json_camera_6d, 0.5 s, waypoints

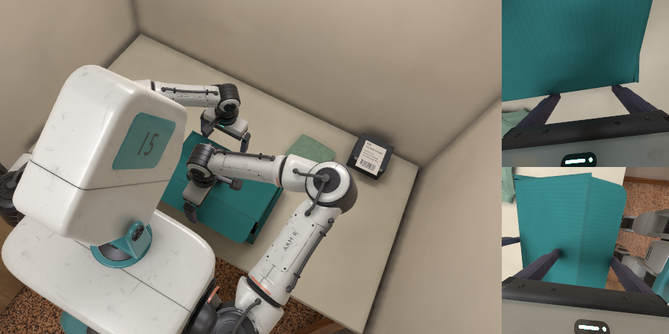R -127 92 1114, -8 41 91, -49 78 -39, 128. L -90 -70 1296, -11 46 88, -87 -47 14, 128. Base. Camera 1179, 11 -47 -88
{"right": {"position": [-0.127, 0.092, 1.114], "rotation": [0.869, 0.474, -0.142, -0.489, 0.778, -0.394], "gripper": 0.128}, "left": {"position": [-0.090, -0.070, 1.296], "rotation": [-0.480, 0.751, -0.453, -0.871, -0.471, 0.143], "gripper": 0.128}, "base": [0.000, 0.000, 0.000]}

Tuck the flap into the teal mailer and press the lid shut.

{"right": {"position": [-0.121, 0.087, 1.128], "rotation": [0.870, 0.470, -0.147, -0.492, 0.831, -0.260], "gripper": 0.128}, "left": {"position": [-0.090, -0.069, 1.296], "rotation": [-0.487, 0.746, -0.455, -0.867, -0.475, 0.150], "gripper": 0.128}, "base": [0.000, 0.000, 0.000]}
